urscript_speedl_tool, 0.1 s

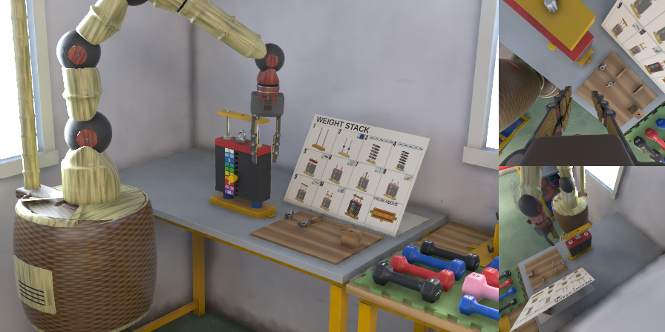R 48 620 2050, -4 100 0, 100 4 3, 43. Base. Camera 1562, 0 30 95, 100 -1 0

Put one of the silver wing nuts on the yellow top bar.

speedl(in_tool([0.085, 0.127, 0.203, -0.02, 0.05, 1.18]), a=5)
rq_move(172)
set_base([0.000, 0.000, 0.00])
